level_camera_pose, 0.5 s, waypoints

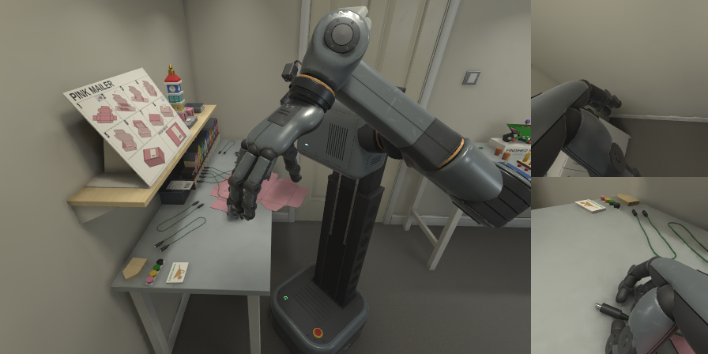R -113 744 899, 24 89 -39, -90 6 -42, 11, tips 17 27 107, 26 65 109, 6 44 75, -13 40 67. L 4 221 342, 0 100 0, 79 0 61, 96, tips 17 13 122, 29 -106 123, 6 -107 125, -18 -107 121. Base. Camera 743, 0 51 86, 100 0 0
R472686475524589461410506458011t500500500i500500500m500500500r500500500 L501555335500600500579500561096t500500500i500500500m500500500r500500500 B500500500

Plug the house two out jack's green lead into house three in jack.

R471686475525588461410507458004t500505500i499495500m500500499r500500501 L501555336
